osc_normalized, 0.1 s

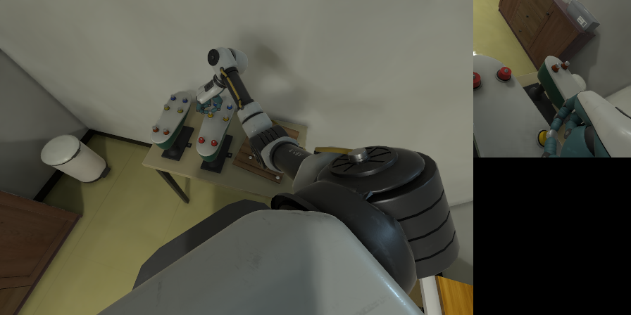R 548 -237 197, 0 0 -100, 33 94 1, 3, tips 18 34 106, 18 59 108, 7 45 62, -10 43 56, -22 41 51. Base. Head -33 61. Camera 48 -40 785, 40 -26 -88, -54 -84 0

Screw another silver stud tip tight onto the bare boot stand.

[0.001, -0.001, -0.009, 0.000, 0.000, 0.000, 1.00, 0.000, 0.000, 0.000, 0.000, 0.000, 0.000, 0.000, 0.000, 0.000, 0.000, 0.000, 0.000, 0.000, 0.000, 0.000, 0.000, 0.000, 0.000, 0.000, 0.000]
